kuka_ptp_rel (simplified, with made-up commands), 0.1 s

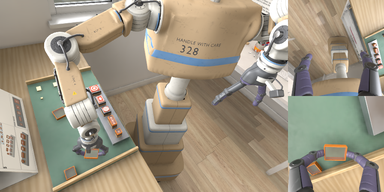R joints 69 58 -98 85 -64 -9 29, 353 -441 29, 0 -1 -100, 6 100 -1, 48, tips 0 -34 136, 0 31 136. L joints 134 -5 -106 85 -74 45 -90, 346 36 386, 0 0 -100, 0 -100 0, 126, tips 0 75 146, 0 -74 147. Torso joints 622. Base. Camera 670 -359 767, -66 17 -74, 10 98 15

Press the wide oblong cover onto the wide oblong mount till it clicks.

R: PTP_REL {A1 -0.84, A2 3.47, A3 0.96, A4 6.28, A5 -0.65, A6 -1.95, A7 6.23}
R: GRIP(33.9)
